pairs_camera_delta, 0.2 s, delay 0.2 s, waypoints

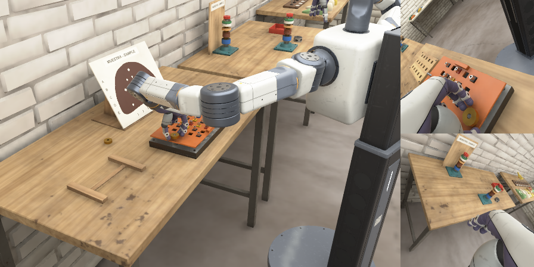R 511 -505 1712, -1 87 49, -24 -48 84, 96, tips 15 -12 123, 21 106 124, 4 106 125, -13 107 122, -28 104 102. L -87 3 1345, 0 88 48, -79 29 -54, 36, tips 15 -21 124, 23 -73 126, 6 -72 125, -10 -39 64, -21 -39 58. Base. Camera 726, 0 -87 -49

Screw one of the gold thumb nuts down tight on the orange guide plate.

R: position x=+1 y=-1 z=-1 | L: position x=+0 y=+0 z=+0 rotation rx=+0.8 ry=-48.1 rz=-26.4 grip=+1 thumb thumb_x=+0 thumb_y=+0 thumb_z=+0 index index_x=+0 index_y=-1 index_z=+0 middle middle_x=+1 middle_y=+0 middle_z=+0 ring ring_x=+0 ring_y=+0 ring_z=+2 little little_x=+0 little_y=+0 little_z=+1 | base forward=+0 left=+0 turn_left=+0.0
